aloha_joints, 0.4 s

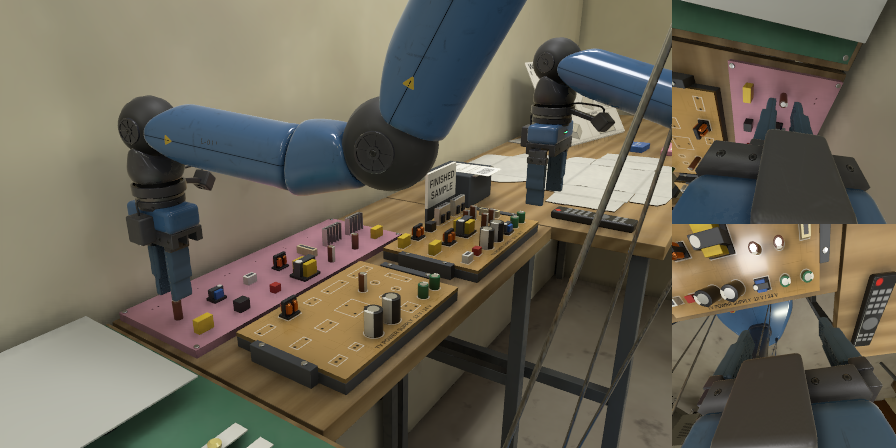R joints 13 -32 137 0 -105 -13, 230 -250 93, 0 0 -100, 0 -100 0, 94. L joints 13 20 77 0 -98 77, 548 322 50, 0 0 -100, 100 0 0, 23. Torso joints 744. Camera -66 723 382, 59 -74 -34, -79 -61 -4
[0.223, 0.354, 1.349, -0.001, -1.703, 1.346, 0.25, 0.226, -0.562, 2.398, 0.000, -1.835, -0.226, 1.00, 0.744]

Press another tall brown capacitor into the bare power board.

[0.223, 0.356, 1.264, -0.001, -1.619, 1.346, 0.25, 0.226, -0.562, 2.397, 0.000, -1.835, -0.226, 1.00, 0.744]
